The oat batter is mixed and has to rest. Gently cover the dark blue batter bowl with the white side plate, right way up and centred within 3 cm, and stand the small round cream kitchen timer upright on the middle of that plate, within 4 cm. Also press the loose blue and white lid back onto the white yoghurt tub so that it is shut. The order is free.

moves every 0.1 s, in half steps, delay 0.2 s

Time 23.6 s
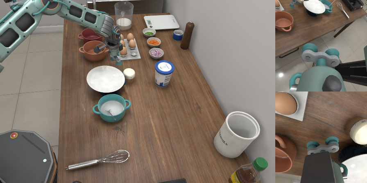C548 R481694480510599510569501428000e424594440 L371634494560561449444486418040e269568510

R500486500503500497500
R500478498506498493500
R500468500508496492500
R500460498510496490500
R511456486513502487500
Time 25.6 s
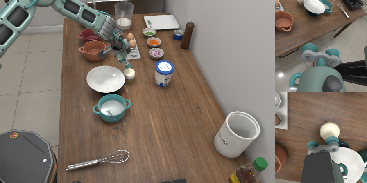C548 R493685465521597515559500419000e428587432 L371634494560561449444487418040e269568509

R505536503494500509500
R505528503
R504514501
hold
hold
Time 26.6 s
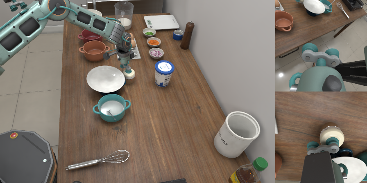C548 R495693466512599506558498419000e433595433 L371634494560561449444487418040e269568510

R504446501509498498500
R500424500511496496500e483448486
R493406496511496494500
R484402490512496492500
R459418474514498493500
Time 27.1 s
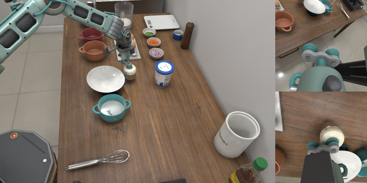C548 R495679465517598510560498420000e427584432 L371634494560561449444486418040e269568510

R432444454514500493500
R415466442512500492500
R409482441512502492500
R407490440511502494500
R411492441509502496500e432458485
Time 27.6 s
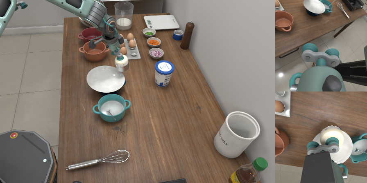C548 R480665455526595516560497420000e407565429 L371634494560561449444486418040e269568510

R421492448509500496500e446462478
R435494459509500498500e469462462
R462496477e494472464
R490500492505498503500
R502500500
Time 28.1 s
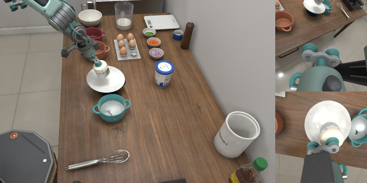C548 R459664441533592520558497418000e392556424 L371634494560561449444486418040e269568510

R502500502507498504500
hold
R500498500507498504500
hold
hold
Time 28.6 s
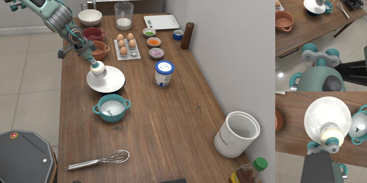C548 R459664441533592521558498419000e393555423 L371634494560561449444486418040e269568510

R500500500505498503500
hold
R507506504502496511500
R522520511495496521500
R533532518491496531500
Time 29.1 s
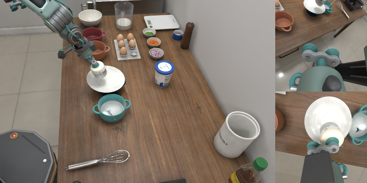C548 R459664441532592522558499419000e395556423 L371634494560561449444487418040e269568510

R536536520488496534500
R531536517491496531500
R522534511495498523500
R511530505499500514500
R503524503
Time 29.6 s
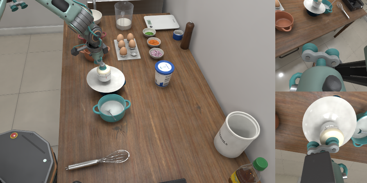C548 R467672446508599510560503420000e413565425 L372634495560561449444486418040e269568510

R500514502
R498506500
hold
hold
R498504500500502502530
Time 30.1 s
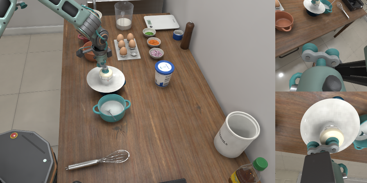C548 R468676447505600508560503420000e415567426 L371634494560561449444487418040e269568510

hold
R496500499
R495494497508500502500
R492474492510498492500
R487452487512494482500
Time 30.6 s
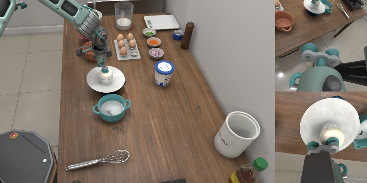C548 R467676446505600507559503419040e414567426 L371634495560561449444486418040e269568510

R479432485515494477500
R475420482516494475500
R476414480513496478500
R478414481512500484500
R481424484509500488500
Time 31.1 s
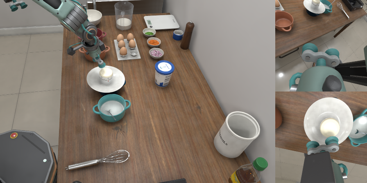C548 R463661443522596519563501423040e397553419 L371634494560561449444486418040e269568510

R485440486506500491500
R491466494e470488487
hold
hold
hold
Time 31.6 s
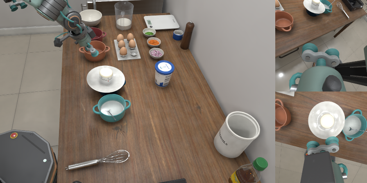C548 R459646439530592525563500423040e386547412 L371634494560561449444487418040e269568510

hold
hold
hold
hold
hold
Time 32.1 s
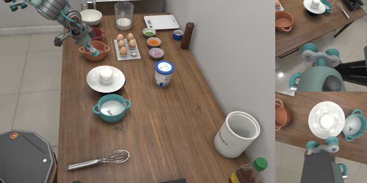C548 R459646439530592525563500423040e386547413 L371634494560561449444487418040e269568510

hold
hold
hold
hold
hold
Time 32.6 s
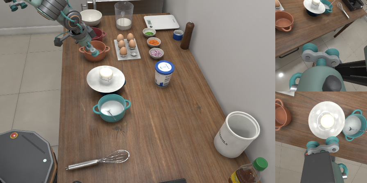C548 R459646439530592525563500423040e386547413 L371634494560561449444487418040e269568510

hold
hold
hold
hold
hold
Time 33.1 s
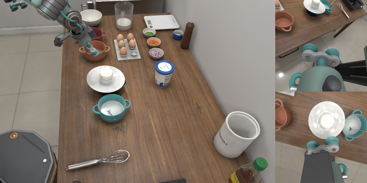C548 R459646439530592525563500423040e386547413 L371634494560561449444487418040e269568510

done
